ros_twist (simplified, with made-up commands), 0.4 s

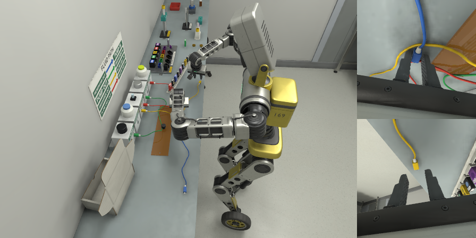R 378 -351 84, -3 -42 -91, 100 -7 0, 32. L 445 -103 17, 10 -41 -91, 97 24 0, 20. Base. Camera 168 928 1047, 18 -66 -72, -97 -24 -3

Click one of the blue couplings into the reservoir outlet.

right_twist: {linear: {x: 0.000, y: 0.000, z: 0.000}, angular: {x: 0.00, y: 0.00, z: 0.00}}
right_gripper: {position: 0.032}
left_twist: {linear: {x: -0.004, y: 0.016, z: -0.002}, angular: {x: 0.00, y: 0.00, z: 0.00}}
left_gripper: {position: 0.020}
cmd_vel: {linear: {x: 0.000, y: 0.000}, angular: {z: 0.000}}
